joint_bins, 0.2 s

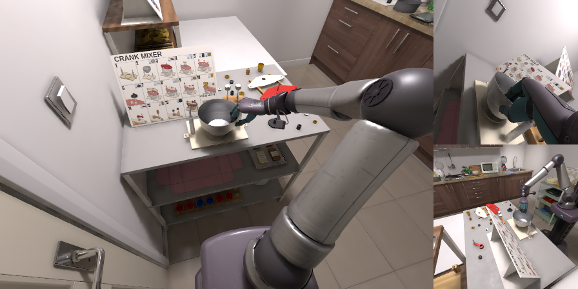R joints 47 35 32 99 54 61 -120, 533 11 105, 17 40 -90, 34 84 43, 0, tips 16 40 124, 20 55 126, 4 50 123, -12 51 121, -27 57 109. Torso joints 614. Base. Camera 17 144 633, 62 -7 -78, -11 -99 0

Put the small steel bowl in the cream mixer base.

130 133 130 132 133 123 116 0 128 128 128 128 128 128 128 128 128 128 128 128 128 128 128 128 128 128 128
